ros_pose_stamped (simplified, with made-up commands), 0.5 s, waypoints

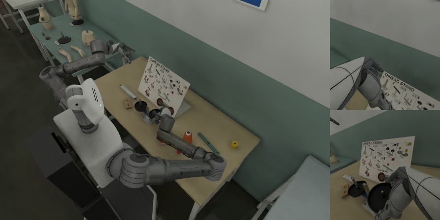R 484 109 137, -18 65 -74, 97 26 -1, 60, tips 10 0 134, 17 102 136, 7 49 68, -11 47 60. L 562 432 393, 51 -57 -65, -74 -67 1, 74, tips 9 10 133, 16 -112 134, 7 -47 80, -11 -43 71. Base. Camera -43 -554 1192, 43 47 -77, 74 -68 0
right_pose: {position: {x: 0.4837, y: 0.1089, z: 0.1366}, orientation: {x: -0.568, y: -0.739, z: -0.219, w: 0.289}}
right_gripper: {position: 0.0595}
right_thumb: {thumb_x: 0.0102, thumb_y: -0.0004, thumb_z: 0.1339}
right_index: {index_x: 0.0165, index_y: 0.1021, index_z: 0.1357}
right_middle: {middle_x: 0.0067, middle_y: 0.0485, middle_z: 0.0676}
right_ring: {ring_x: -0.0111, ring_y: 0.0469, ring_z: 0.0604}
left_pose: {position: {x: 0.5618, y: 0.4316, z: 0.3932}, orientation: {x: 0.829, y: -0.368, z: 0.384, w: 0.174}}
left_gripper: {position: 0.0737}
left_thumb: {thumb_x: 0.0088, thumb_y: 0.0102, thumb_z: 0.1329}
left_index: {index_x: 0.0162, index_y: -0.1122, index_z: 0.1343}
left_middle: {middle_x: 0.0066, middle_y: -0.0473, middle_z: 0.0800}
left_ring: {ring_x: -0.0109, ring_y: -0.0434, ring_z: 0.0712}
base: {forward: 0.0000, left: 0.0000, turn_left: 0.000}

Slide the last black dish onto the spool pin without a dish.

right_pose: {position: {x: 0.4839, y: 0.1085, z: 0.0836}, orientation: {x: -0.568, y: -0.739, z: -0.219, w: 0.289}}
right_gripper: {position: 0.0447}
right_thumb: {thumb_x: 0.0102, thumb_y: 0.0196, thumb_z: 0.1339}
right_index: {index_x: 0.0167, index_y: 0.0837, index_z: 0.1369}
right_middle: {middle_x: 0.0067, middle_y: 0.0478, middle_z: 0.0682}
right_ring: {ring_x: -0.0110, ring_y: 0.0470, ring_z: 0.0604}
left_pose: {position: {x: 0.5619, y: 0.4317, z: 0.3930}, orientation: {x: 0.829, y: -0.369, z: 0.383, w: 0.174}}
left_gripper: {position: 0.0732}
left_thumb: {thumb_x: 0.0087, thumb_y: 0.0101, thumb_z: 0.1325}
left_index: {index_x: 0.0163, index_y: -0.1122, index_z: 0.1344}
left_middle: {middle_x: 0.0066, middle_y: -0.0473, middle_z: 0.0801}
left_ring: {ring_x: -0.0110, ring_y: -0.0439, ring_z: 0.0712}
base: {forward: 0.0001, left: 0.0000, turn_left: 0.000}
